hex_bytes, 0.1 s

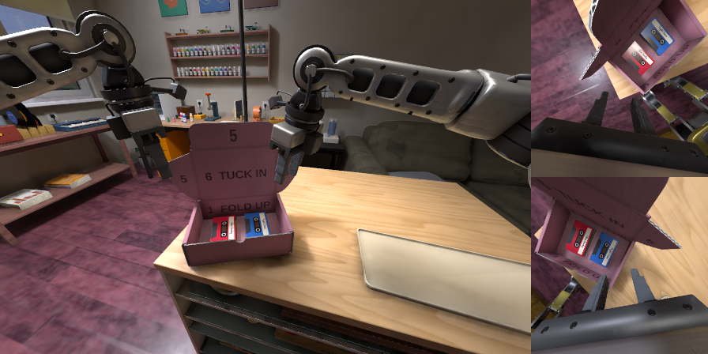R 49 186 359, -15 98 16, 67 -2 75, 40. L -213 158 332, 9 99 7, 62 1 -78, 40. Base. Camera 1168, 0 48 88, 100 0 0

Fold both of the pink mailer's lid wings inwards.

81389878784879C662A2184478C7E27EE7CE8F5A38800800800
